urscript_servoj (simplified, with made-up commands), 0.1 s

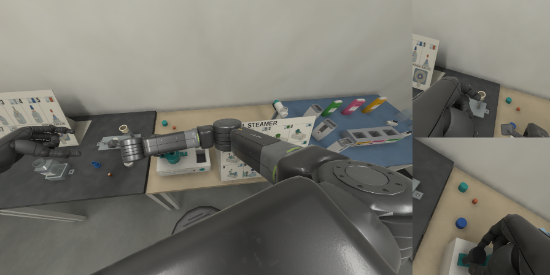R joints 58 0 -83 86 22 -108 110, 442 49 128, 1 -1 -100, 83 -56 1, 13, tips 16 28 125, 15 67 126, 7 45 62, -10 43 56, -22 42 51. L joints 9 84 -4 134 70 -44 82, 403 239 369, 18 -69 -70, -97 -25 0, 54, tips 16 0 125, 15 -93 126, 6 -44 74, -10 -40 66, -22 -39 59. Torso joints 369. Base. Head -23 54. Camera 59 -25 691, 53 -23 -81, -39 -92 0
right: servoj([1.0087, 0.0044, -1.4523, 1.4935, 0.3871, -1.8900, 1.9153])
right: rq_move(220)
right: set_thumb([0.016, 0.028, 0.125])
right: set_index([0.015, 0.067, 0.126])
right: set_middle([0.007, 0.045, 0.062])
right: set_ring([-0.010, 0.043, 0.056])
right: set_little([-0.022, 0.042, 0.051])
left: servoj([0.1578, 1.4707, -0.0772, 2.3334, 1.2280, -0.7670, 1.4269])
left: rq_move(112)
left: set_thumb([0.016, 0.000, 0.125])
left: set_index([0.015, -0.093, 0.126])
left: set_middle([0.006, -0.044, 0.074])
left: set_ring([-0.010, -0.040, 0.066])
left: set_little([-0.022, -0.039, 0.059])
set_torso([0.369])
set_base([0.000, 0.000, 0.0000])
set_head([-0.4004, 0.9480])

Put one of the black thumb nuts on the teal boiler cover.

right: servoj([1.0554, 0.1341, -1.5238, 1.6405, 0.4160, -1.6535, 1.6666])
right: rq_move(215)
right: set_thumb([0.015, 0.026, 0.125])
right: set_index([0.015, 0.068, 0.126])
right: set_ring([-0.010, 0.043, 0.055])
right: set_little([-0.021, 0.041, 0.051])
left: servoj([0.1568, 1.4696, -0.0780, 2.3331, 1.2261, -0.7666, 1.4268])
left: rq_move(111)
left: set_thumb([0.016, 0.001, 0.125])
left: set_ring([-0.010, -0.040, 0.065])
set_head([-0.4004, 0.9467])
